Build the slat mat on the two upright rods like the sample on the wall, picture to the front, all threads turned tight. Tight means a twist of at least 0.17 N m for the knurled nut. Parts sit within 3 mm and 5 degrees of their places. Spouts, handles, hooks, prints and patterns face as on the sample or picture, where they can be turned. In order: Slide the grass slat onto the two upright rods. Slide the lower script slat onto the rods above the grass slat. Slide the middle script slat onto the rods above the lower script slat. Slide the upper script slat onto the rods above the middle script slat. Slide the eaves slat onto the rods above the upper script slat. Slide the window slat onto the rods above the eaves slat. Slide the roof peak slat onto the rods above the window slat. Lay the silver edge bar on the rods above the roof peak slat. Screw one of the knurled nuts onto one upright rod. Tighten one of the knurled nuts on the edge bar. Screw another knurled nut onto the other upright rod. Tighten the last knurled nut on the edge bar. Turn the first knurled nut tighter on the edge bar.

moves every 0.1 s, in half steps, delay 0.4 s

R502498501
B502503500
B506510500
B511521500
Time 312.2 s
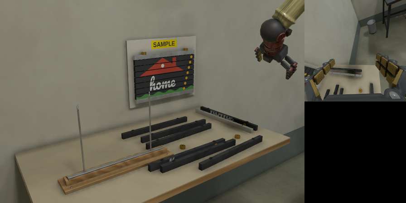C517 R632548545539559571565537434132e667430462

B517532500
R496496493 B523541500
B528549500
B531555500
B533559501
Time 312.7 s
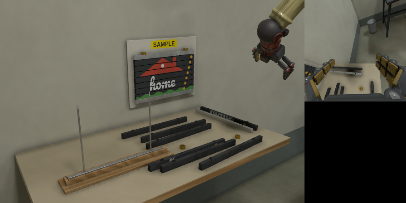C517 R625549542539559571565536433132e658431459

B534561501
B533561500
B532558500
B530554500
B527548501
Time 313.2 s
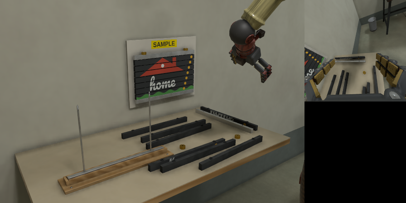C517 R594548528539559571565536434132e629430446

B522540500
B517530500
B511520500
B505509500
hold
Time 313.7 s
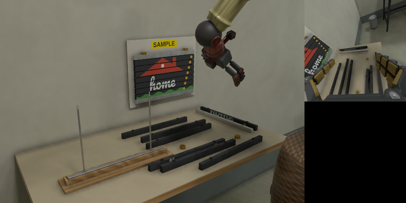C517 R566548516539559571565536434132e602430433

hold
hold
hold
R495506504496500501460
R496516514493500504460
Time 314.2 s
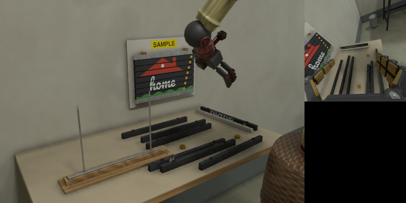C517 R562548514539559571565537434132e597430431

R491532527486500508460
R486548537479500512500
R475566551471498516460
R469578559468498519460
R468584561466498520460
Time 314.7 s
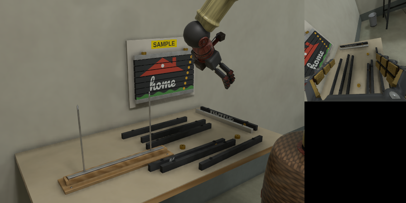C517 R561551515538562569565535432131e596431432

R468584561464498521460
R468584561464496521460
R466584564465496522460
R466584564464498521460
R466582562464498521465
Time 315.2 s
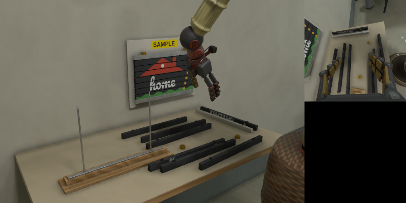C517 R552572530527584546560523423087e587437450

R468580557466498520500
R471572552468498519500
R475560543473498516500
R480546533481498514500
R487530520488500510500
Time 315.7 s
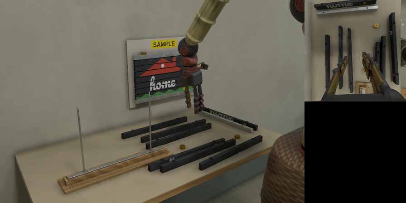C517 R543595547511598517558508419041e580452475

R493516510491500507500
hold
hold
hold
hold
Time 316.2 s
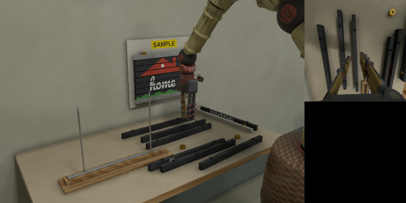C517 R538606555501600500558500418033e578464490

hold
hold
hold
R501494496
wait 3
R499496498
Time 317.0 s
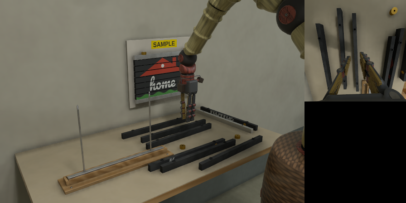C517 R538606555500600500558500419033e578464490

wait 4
R493502491
R483508484
R469522471
R459534464
R460550463
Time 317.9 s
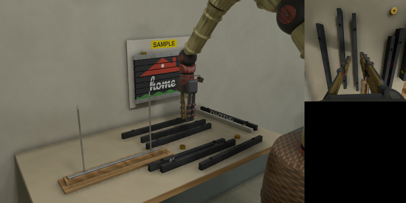C517 R538606555500600500558500419033e578464490

R470556473
R485554483
R496544495
R501528498
R502516499
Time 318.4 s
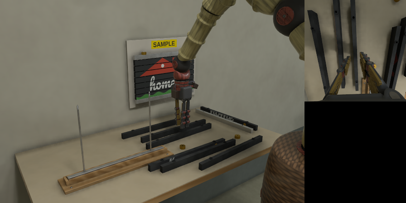C517 R530615548501600500558500419033e570470490

hold
hold
hold
hold
R501496498500500500467
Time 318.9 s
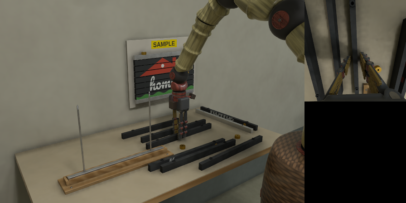C517 R528624547500600500558500419033e568474492

hold
hold
hold
hold
hold
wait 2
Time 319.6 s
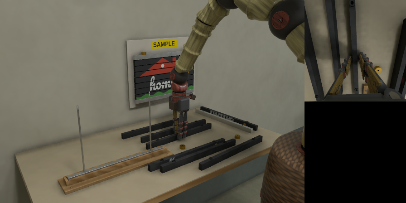C517 R528625547500600500558500419025e568475492

hold
hold
R499478498
R499458498
R497438497502502499500
R493432491502506499500
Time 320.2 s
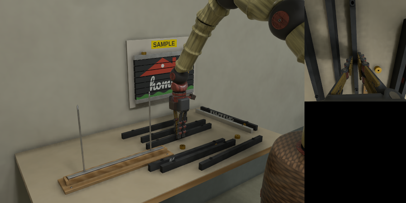C517 R528625547500600500558500419015e568475492

R481422483500520500500
R469418471500532500500
R461414465500538500500
R460416463500540500500
R459418464498540501500
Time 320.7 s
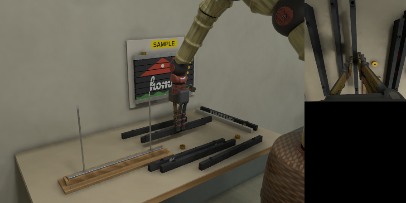C517 R527611546500600500553500415015e571466486

R460420463498540501500
R460422463498540501500
R461422465500542500500
R463424465500542500500
R461424465500540500500
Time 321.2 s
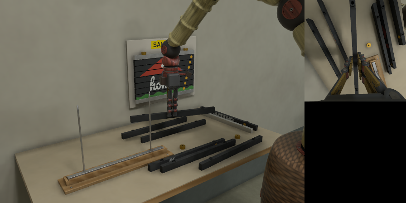C517 R516591537500600500520500402015e571456475

R463426465498540501500
R463426465498540501500
R465428466501542502500
R465430466501542502500
R468432468500540500500
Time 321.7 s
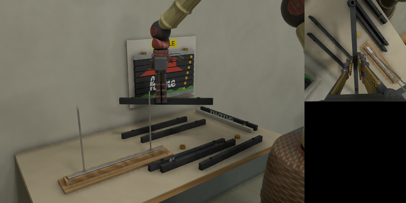C517 R507574529501600501486501401015e572450467

R468436468498540501500
R468442469498540501500
R470448469500540500500
R472456468500540500500
R472462468501542502500
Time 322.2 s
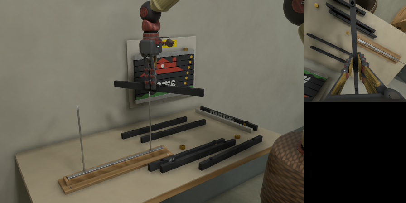C517 R497555520500600501448501415015e572445458

R475474470499542502500
R473480470498540501500
R471488471500540500500
R471492471500540500500
R470496469501540502500
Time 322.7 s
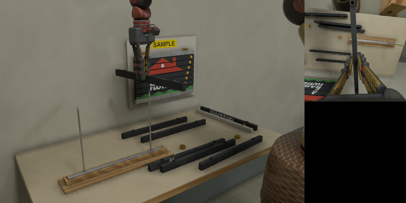C517 R489546512500600501423501437015e571444454

R471496471499542502500
R471498471498542501500
R473498472498540501500
R471498473500540500500
R473498470501540502500
